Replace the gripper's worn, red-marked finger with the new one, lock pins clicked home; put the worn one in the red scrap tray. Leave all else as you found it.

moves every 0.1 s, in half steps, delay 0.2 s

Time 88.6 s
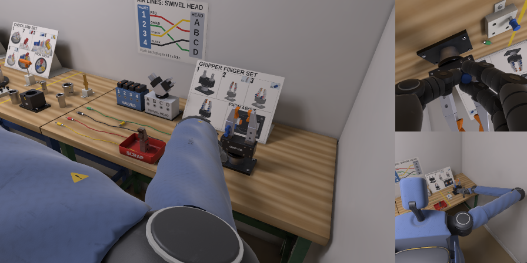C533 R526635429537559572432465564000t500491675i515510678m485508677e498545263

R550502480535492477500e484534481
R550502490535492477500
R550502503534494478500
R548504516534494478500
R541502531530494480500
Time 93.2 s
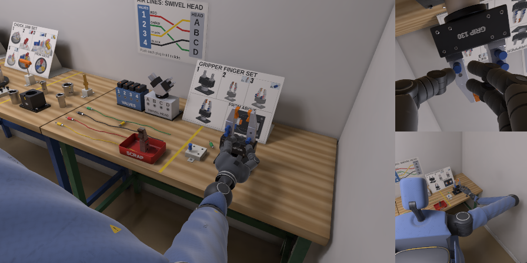C533 R548633434539501592414466537016t500480677i515518678m485519678e499566270

R503496512
R504496515
R504494518
R504494521
Rt500498501
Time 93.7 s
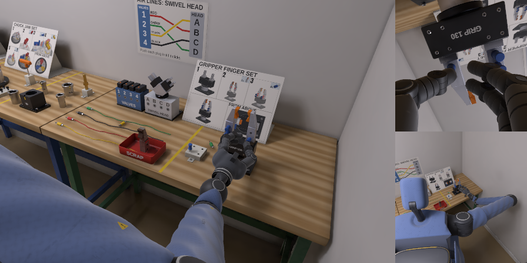C533 R547633437541499591414466538014t500482676i515518678m485518678e500568273

R499494512
R493494500t500496502
R487494488
R486496482
R489496482t500501500e496494489
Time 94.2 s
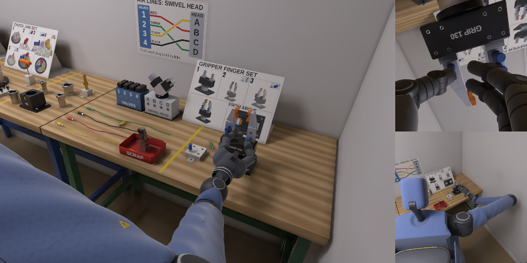C533 R547633438541499591414466538016t500480677i515518678m485518678e500569273

R493496490
hold
hold
hold
R490496487499500502500
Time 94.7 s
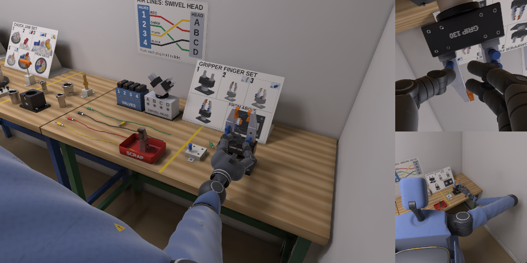C533 R546633435540499591414466538015t500480677i515518678m485518678e499567271

R481496476495500504500t500498500i500502500m500503500
R470494477486502509500
R462490491476502515500m500502500
R458490506470502517500
R458492516468502519500
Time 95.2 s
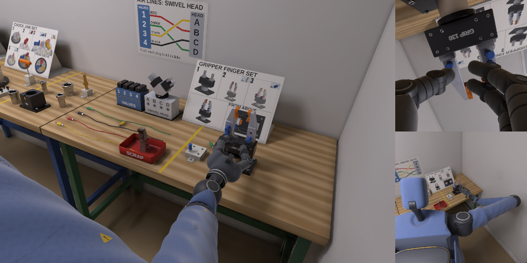C533 R541633431541507591416464541019t500479677i515520678m485520678e497564266

R459492521468502519500e508454503
R461492525467502520500
R461492528467502520500
R462492527466504519500
R464492528466504519500
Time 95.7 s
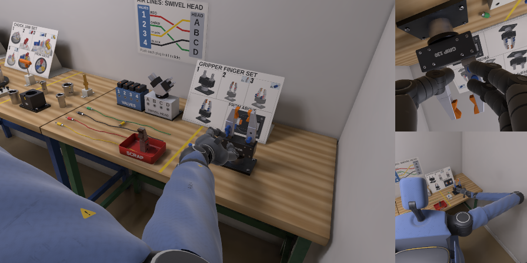C533 R531632436540538583424464553019t500478677i515520678m485520678e498553264

R464492531467502520500
R466494532467502520500e539440585
R466496532466504519500e541440601
R467496533464504521500e537440611
R466498532464504521500
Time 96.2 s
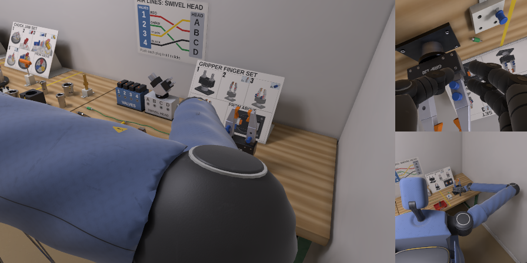C533 R522632443533566567431468565019t500478677i515520678m485520678e506541279

R467496533466504519500
R466498535466504519500
R468500536464504521500
R466502535464504521500
R466506535467504520500e504466628
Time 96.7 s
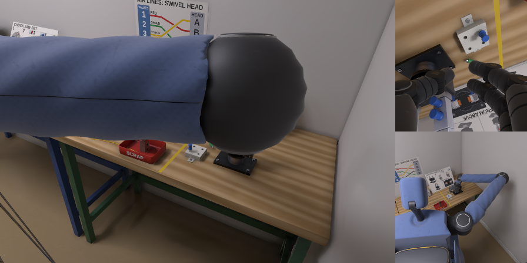C533 R514633450522587544438478575019t500478677i515520678m485520678e513527308

R468508536467504520500
R469512534467504520500
R471518531468504519500
R478528526472504517500
R483534520479502512500
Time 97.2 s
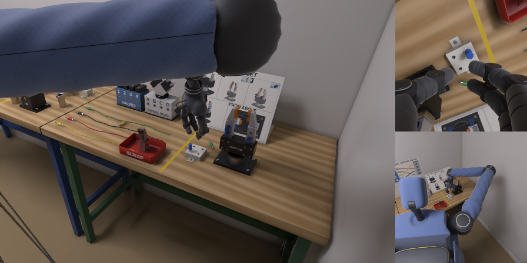C533 R506636458506599515444490582019t500478677i515520678m485520678e514519340

R488532509488502506500
R493522502
R497510500
hold
hold
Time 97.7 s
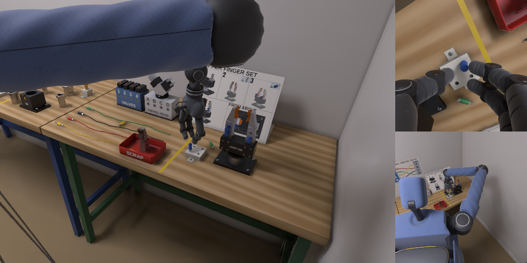C533 R503644461499600503446497584019t500478677i515520678m485520678e512522357

hold
R497498500
hold
R498498499
hold
R497498500
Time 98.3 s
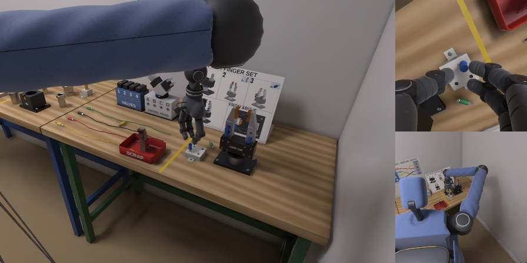C533 R503644461499600503446497584019t500478677i515520678m485520678e512522357

hold
hold
R496504499
R496512499499498502500
R496522502e499510512
R496530502e500518510
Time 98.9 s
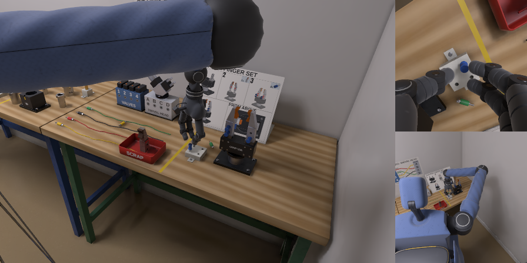C533 R503645461499600503446497584019t500478677i515520678m485520678e512523357

R496530502e500520510
R497524500e501518506
R497514500e502518501
R498508499e500514503
R497504500
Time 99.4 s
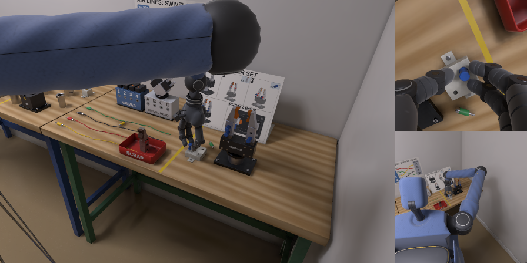C533 R503653461498600502445497584019t500478677i515520678m485520678e512526360

hold
R496498499
hold
hold
hold
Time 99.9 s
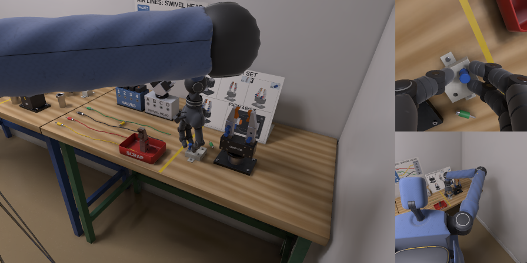C533 R503654461498600502445497584019t500478677i515520678m485520678e512527360

hold
R499496502t500505500i500496500m500495500
Rt500506500i500495500
R497496500t500506500i500495500m500494500
Rt500506500i500495500m500494500
Rt500506500i500495500m500494500
Rt500506500i500495500m500494500
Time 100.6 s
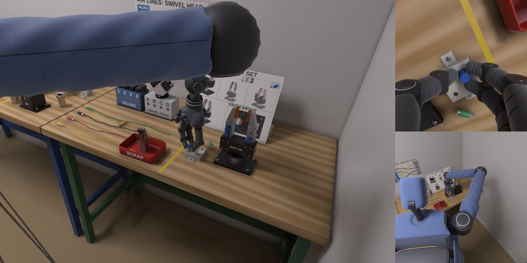C533 R503654461498600502445497584009t500484677i515516678m485515678e512527359

Rt500501500i500495500m500494500
Rt500500499i500494499m500495499
Rt500505498i500498499m500497498
Rt500509497i500497498m500496498
Rt500512496i500495497m500494497
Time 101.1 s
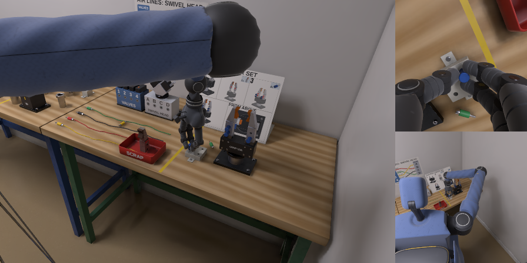C533 R503654461498600502445497584001t500486678i515511679m485509679e512527359

hold
R497494500
R497488500
R497480500
R497472500
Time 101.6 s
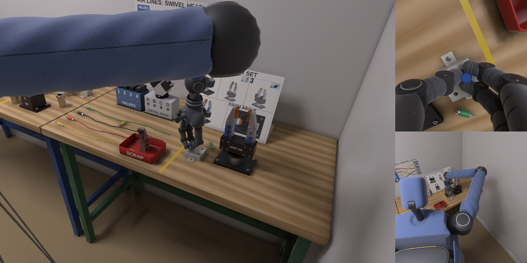C533 R503654461498600502445497584000t500491676i515512678m485508678e512527359

R497468500
R497470500
R497476500
R497484500
hold
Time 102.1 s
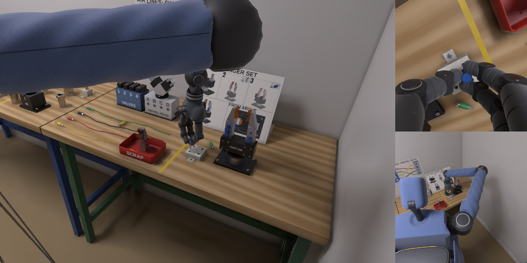C533 R503647461498600502445497584000t500491676i515512678m485508678e512524358

hold
hold
R501480496505500496500
R504462488512500494500
R510458473522500491500
R516464462531500488500e511498376
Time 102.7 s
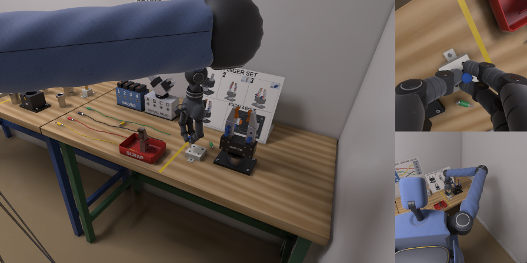C533 R504645461499600503445497584000t500492676i515512678m485508678e512523356

R524470455535500486500e508508353
R525474454535500487500
R528482453535500487500
R528484453537502488500
R528486453537502488500
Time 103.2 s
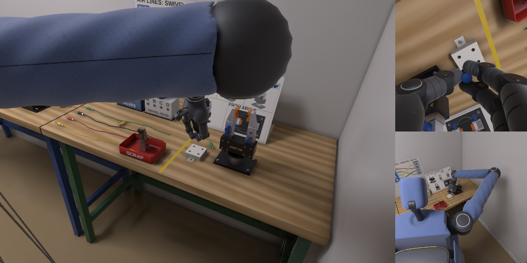C533 R509636452510595529444481581000t500492676i515512678m485508678e515522324

R529488452535500487500
R531488453536500485500e458548353
R532490454538500486500
R534490455538500486500
R537494455538500486500
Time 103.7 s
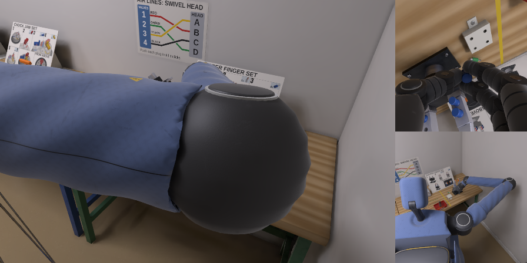C533 R518633440521579557441463572000t500492676i515512678m485508677e508534286

R538494456538500486500
R539494459536500485500
R541494463538500483500
R544496465539500485500
R547498471539500485500e479528472
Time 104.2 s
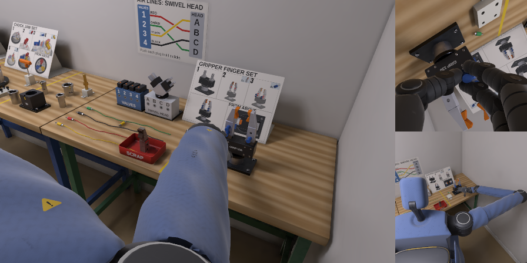C533 R529631429529555579436450558000t500492676i515512678m485507677e495546258

R549498482536500485500e494530495
R550498497536500485500e507542518
R546500512536500485500e518552539
R540500527532502487500e526552552
R531502539526502489500e528550559
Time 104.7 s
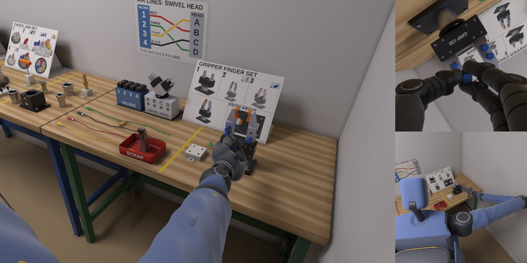C533 R542629423534523591429442541000t500492676i515512678m485507677e491554253

R521500536516502492500e523536550
R510498527
R502496514
hold
hold
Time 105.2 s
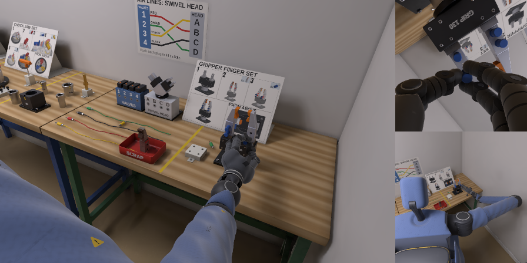C533 R550629431536503593425441530000t500492676i515512678m485507677e496563264

hold
R498498503
hold
R496498505
hold
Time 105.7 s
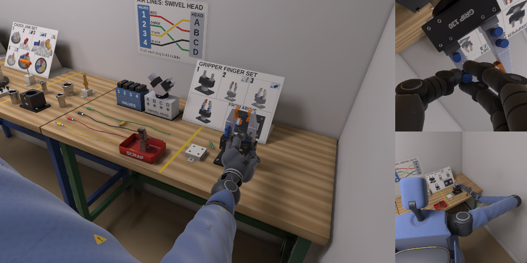C533 R551629431536503593425441531000t500492676i515512678m485507677e497563265

hold
R497496500
hold
R498496503
R502496507500498500500
R504496511
R505496514
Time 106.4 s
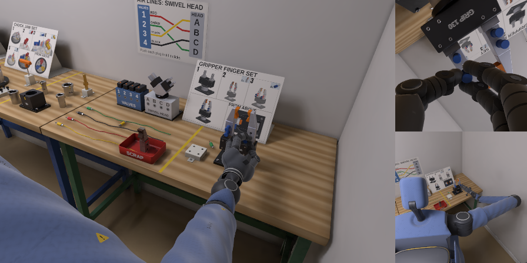C533 R551629432536503593425441530000t500492676i515512678m485507677e497563265

R505496514
R505496514
R505496516
R506498519
R506498519
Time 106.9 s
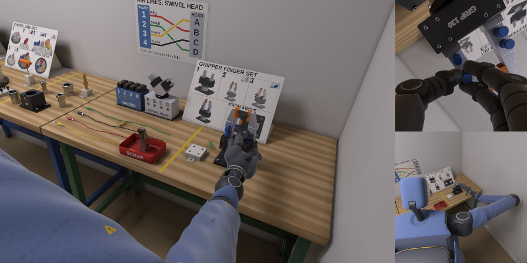C533 R553629436535503594425441530000t500492676i515512678m485507677e498564268

R506496519
R504494518
R502494514
R502496514
hold
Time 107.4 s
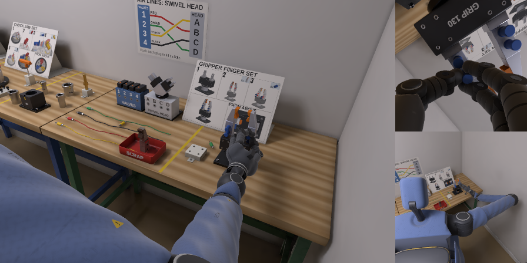C533 R555629439535503594425441530000t500493676i515511678m485506677e500565271

hold
hold
R500496507t500503499i500497499m500499500
R498496503t500501500i500499500m500499500
Rt500498500i500501500m500501500
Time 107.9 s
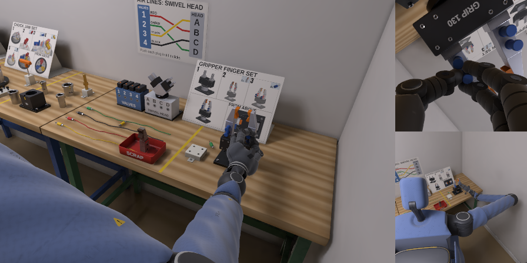C533 R555629440535503594425441530000t500493676i515511678m485506677e500566272

R496496502t500497500i500503500m500503500
R492496497t500496500i500504500m500505500
R488496489t500490500i500509500m500510501
R483496472i500509500m500512501e493488480
R476496459i500508500m500511501e487490470
R469488469503504500500m500508501
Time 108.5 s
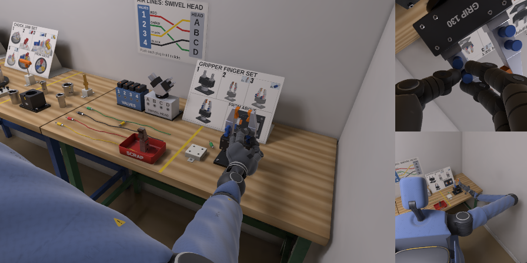C533 R554629439535503594425441530003t500487676i515516678m485510677e500565271

R466480489504506498500i500499501m500501501
R470480510505506496500i500495500m500498500
R480484520505506496500t500500501m500497500
R492490521504504498500
R500492517
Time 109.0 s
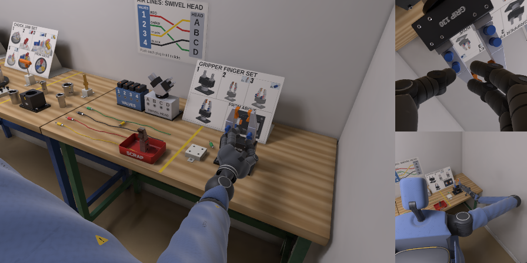C533 R547626433539500592425441531017t500481676i515521678m485520678e497564266

R503494512
R504494515t500499500
R504496521t500498500
R504496521t500497501
R502494517
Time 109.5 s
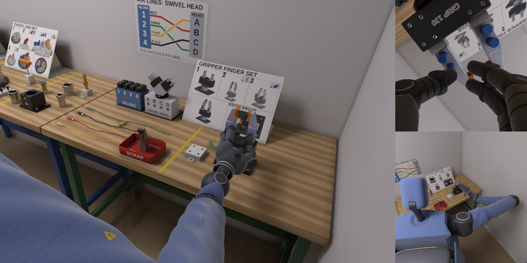C533 R547626437541499591426441532013t500483676i515518678m485518678e498566268

R498494509t500496502
R492494497
R488494486t500495502
R487496480t500498501e494494485
R489496482t500501500e496494489
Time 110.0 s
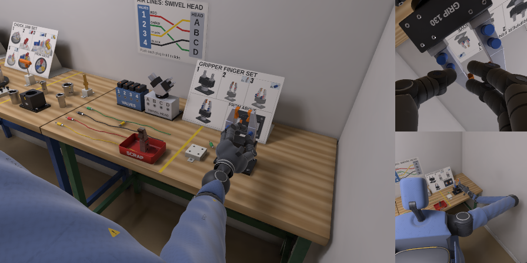C533 R548626438541499591426441532015t500480677i515518678m485518678e499567269

hold
R495496496t500502499
hold
hold
hold
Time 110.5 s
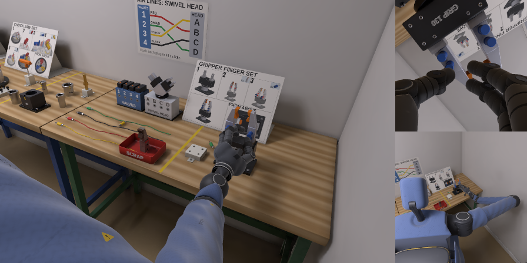C533 R546625435540498592425441532016t500480677i515518678m485518678e498565267

hold
hold
R497496498
hold
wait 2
R492496494t500491500i500509500m500509500
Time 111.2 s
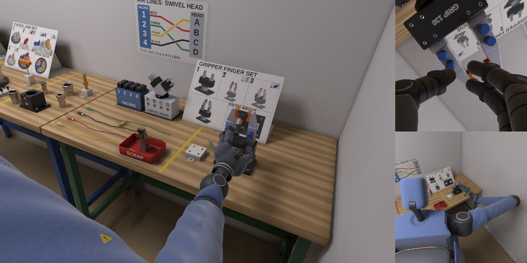C533 R546625434540498592425441532015t500481676i515518678m485518678e497565266

R488496483t500483500i500517500m500517500
R481490468t500481500i500519500m500518500
R475480456m500513500
R473468447t500494500
R471458446
R473454450
